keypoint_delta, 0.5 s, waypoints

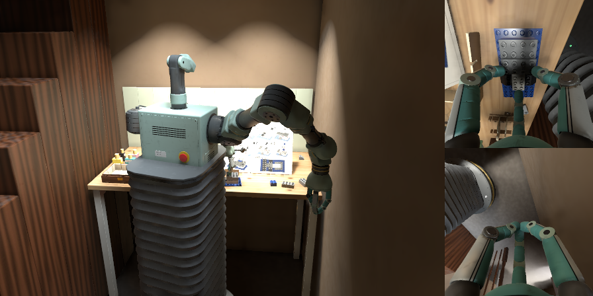R 336 642 1095, 0 100 0, 53 0 -85, 0, tips 0 -5 146, 6 7 147, -8 6 147. L 13 738 1671, 1 100 0, 51 -1 -86, 53, tips 0 33 147, 30 -18 147, -30 -17 147. Base. Camera 810, 0 34 94, 100 1 0

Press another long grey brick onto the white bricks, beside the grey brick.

Rt500503499i496497497m504498498 L506501500487500519508499484t500489500i491506500m509506500 B500500500
